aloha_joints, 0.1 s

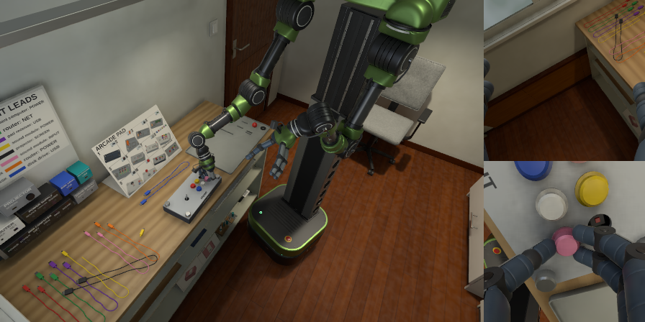R joints 6 23 46 35 -82 68, 549 -218 67, -2 -6 -100, 13 -99 6, 14, tips 0 -16 145, 12 16 146, -12 15 147. L joints 0 8 133 34 -98 69, 597 165 522, 85 5 -53, -16 -93 -34, 126, tips 0 75 145, 12 -75 147, -12 -74 146. Torso joints 825. Base. Camera 1092 574 1184, -49 -50 -72, -76 65 7
[-0.002, 0.143, 2.322, 0.598, -1.708, 1.202, 1.00, 0.000, 0.075, 0.145, 0.012, -0.075, 0.147, -0.012, -0.074, 0.146, 0.109, 0.393, 0.804, 0.617, -1.428, 1.182, 0.11, 0.000, -0.016, 0.145, 0.012, 0.016, 0.146, -0.012, 0.015, 0.147, 0.825, 0.000, 0.000, 0.000]

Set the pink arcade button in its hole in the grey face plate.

[-0.002, 0.143, 2.322, 0.598, -1.708, 1.202, 1.00, 0.000, 0.075, 0.145, 0.012, -0.074, 0.147, -0.012, -0.074, 0.146, 0.108, 0.408, 0.759, 0.620, -1.403, 1.165, 0.00, 0.000, -0.006, 0.141, 0.012, 0.008, 0.143, -0.012, 0.005, 0.143, 0.825, 0.000, 0.000, 0.000]
